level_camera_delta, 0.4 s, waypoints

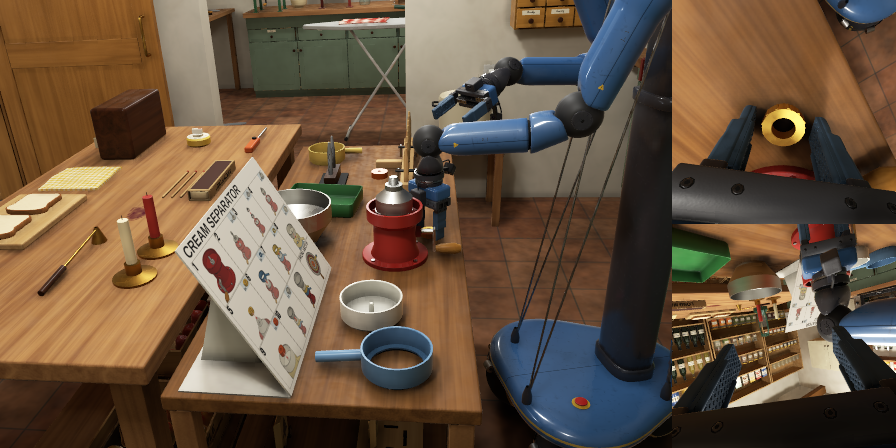R 269 421 1513, -75 35 -56, 60 0 -80, 94. L 188 650 1335, 0 100 0, 61 0 -80, 56. Base. Camera 664, -2 42 91, 100 6 0

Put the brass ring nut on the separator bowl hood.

L500500500499501501474 B500500500
